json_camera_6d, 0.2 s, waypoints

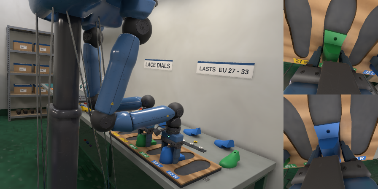R 129 292 877, -9 98 15, 62 17 -77, 64. L 12 259 1025, -9 99 15, 62 17 -77, 58. Base. Camera 436, 9 -98 -15
{"right": {"position": [0.129, 0.292, 0.877], "rotation": [0.781, -0.021, 0.625, 0.618, 0.172, -0.767], "gripper": 0.064}, "left": {"position": [0.012, 0.259, 1.025], "rotation": [0.783, -0.023, 0.622, 0.616, 0.168, -0.770], "gripper": 0.058}, "base": [0.000, 0.000, 0.000]}

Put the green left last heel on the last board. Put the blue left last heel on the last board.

{"right": {"position": [0.130, 0.283, 0.876], "rotation": [0.780, -0.020, 0.625, 0.619, 0.172, -0.766], "gripper": 0.064}, "left": {"position": [0.013, 0.249, 1.024], "rotation": [0.783, -0.023, 0.622, 0.617, 0.166, -0.770], "gripper": 0.066}, "base": [0.000, 0.000, 0.000]}
